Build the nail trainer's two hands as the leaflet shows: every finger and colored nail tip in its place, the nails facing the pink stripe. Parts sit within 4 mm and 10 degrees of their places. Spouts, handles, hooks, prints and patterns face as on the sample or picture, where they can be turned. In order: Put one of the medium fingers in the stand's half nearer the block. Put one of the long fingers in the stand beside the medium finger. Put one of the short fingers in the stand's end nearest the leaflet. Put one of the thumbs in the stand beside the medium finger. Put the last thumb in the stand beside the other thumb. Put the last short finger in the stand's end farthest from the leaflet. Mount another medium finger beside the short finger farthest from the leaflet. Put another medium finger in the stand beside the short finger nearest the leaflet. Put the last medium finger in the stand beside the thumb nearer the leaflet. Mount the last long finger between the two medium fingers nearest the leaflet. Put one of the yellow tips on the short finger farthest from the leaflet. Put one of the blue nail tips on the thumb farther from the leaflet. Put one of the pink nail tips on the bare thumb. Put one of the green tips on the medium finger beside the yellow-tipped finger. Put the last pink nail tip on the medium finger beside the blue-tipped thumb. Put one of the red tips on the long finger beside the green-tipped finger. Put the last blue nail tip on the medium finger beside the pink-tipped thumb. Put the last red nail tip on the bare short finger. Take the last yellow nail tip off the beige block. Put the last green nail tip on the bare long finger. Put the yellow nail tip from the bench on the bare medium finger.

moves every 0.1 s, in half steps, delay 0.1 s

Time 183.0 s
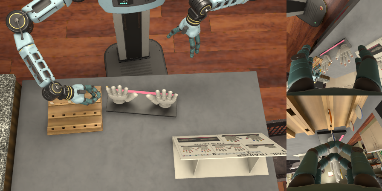C570 R447838375569570518492483598000t518496629i519507630m481504630r481495630e376772429 L545793418482597481571500430112t518566631i519434631m481434631r481566631e615764469

hold
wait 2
R501478502
R501454502
R501430502
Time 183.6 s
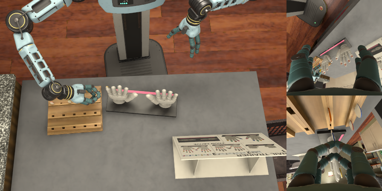C570 R447836375569570518492482598000t518496629i519507630m481504630r481495630e376771429 L545793418482597481571500430112t518566631i519434631m481434631r481566631e615764469

R504414500
R525402495501502506500
R551392488503502514500
R589390479505504525500e545458441 Le497500499
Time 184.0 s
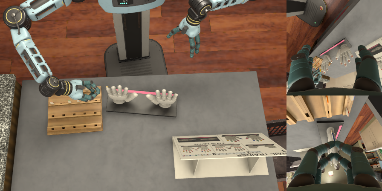C570 R450821374568571518494482598000t518496629i519507630m481504630r481495630e375768430 L545793418482597481571500430112t518566631i519434631m481434631r481566631e615764469

R618396470508506535500e577448412
R641408466506506540500e609440395
R655422467508508544500e637436393
R665440473505508543500e661436403
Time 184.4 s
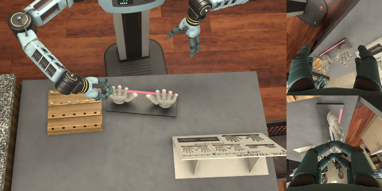C570 R470806368552583520500477597000t518496629i519507630m481504630r481495630e390759414 L545793418482597482571500430112t518566631i519434631m481434631r481566631e615764469

R667458479505510543500
R651490493502510538500
R629518507502508533500t500523485
R589550522501506522500
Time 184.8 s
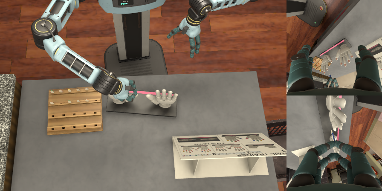C570 R495802365533592520511475596000t518496629i519507630m481504630r481495630e417751403 L545793418482597481571500430112t518566631i519434631m481434631r481566631e615764469

R555570534501504513500
R526578538
R509576538
R501568536
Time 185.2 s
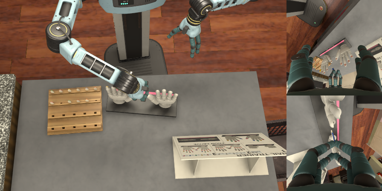C570 R502814370528594520514475596000t518496629i519507630m481504630r481495630e423754401 L545793418482597481571500430112t518566631i519434631m481434631r481566631e615764469

R501558531
R500544525
R498528517
R499514510
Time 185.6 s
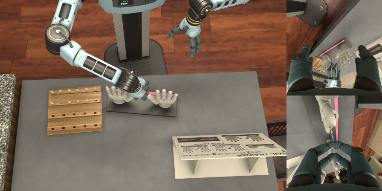C570 R503822374528594520514475596000t518496629i519507630m481504630r481495630e421757401 L545793418481596481571500430112t518566631i519434631m481434631r481566631e615764469

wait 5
Ri500462468
hold
hold
hold
hold
R496500500
R494500501
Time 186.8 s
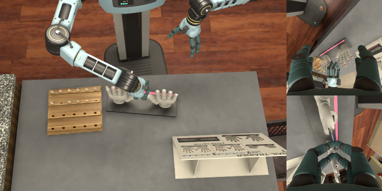C570 R502823375528594520514475596000t518496629i519507630m481504630r481495630e421757401 L545793418481596481571500430112t518566631i519434631m481434631r481566631e615764469

hold
hold
hold
hold
R495498498500500491500
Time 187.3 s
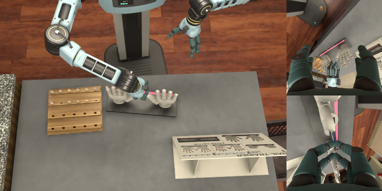C570 R502823375528594520514475596000t518496629i519507630m481504630r481495630e421757401 L545793418481596481571500430112t518566631i519434631m481434631r481566631e615764469

R490498494499500485500
R488500495499500485500
R489502497500500491500
R494504501
